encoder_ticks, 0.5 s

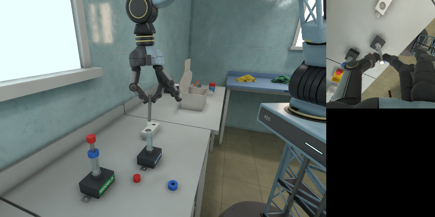R joints -15 20 -27 109 9 56 156, 630 -70 255, -6 -1 -100, -99 -15 6, 6, tips 0 -15 176, 30 98 176, 0 15 178, -30 100 175. Torso joints 498. Camera 620 523 440, -6 -93 -36, -100 6 1
1872,2276,1746,3292,2150,2685,3828,6,0,-15,176,30,98,176,0,15,178,-30,100,175,498

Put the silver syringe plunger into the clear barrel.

1849,2275,1754,3291,2152,2689,3856,0,0,-6,172,30,98,176,0,1,173,-30,100,175,498
